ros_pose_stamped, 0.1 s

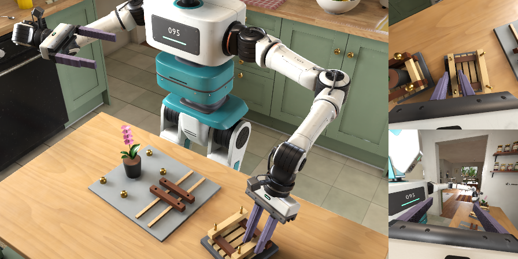R 412 -54 382, -37 93 -7, 93 35 -13, 128. L 511 547 62, 33 -9 -94, -25 -97 0, 32. Base. Camera 1130 837 952, -62 -48 -61, -61 80 -1
right_pose: {position: {x: 0.4122, y: -0.0539, z: 0.3825}, orientation: {x: -0.451, y: -0.576, z: -0.345, w: 0.588}}
right_gripper: {position: 0.1280}
left_pose: {position: {x: 0.5107, y: 0.5468, z: 0.0616}, orientation: {x: 0.976, y: -0.126, z: 0.173, w: 0.023}}
left_gripper: {position: 0.0317}
base: {forward: 0.0000, left: 0.0000, turn_left: 0.000}

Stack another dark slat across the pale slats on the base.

right_pose: {position: {x: 0.4118, y: -0.0537, z: 0.3825}, orientation: {x: -0.451, y: -0.576, z: -0.345, w: 0.588}}
left_pose: {position: {x: 0.5020, y: 0.5477, z: 0.0900}, orientation: {x: 0.976, y: -0.128, z: 0.172, w: 0.022}}
base: {forward: 0.0000, left: 0.0001, turn_left: 0.000}
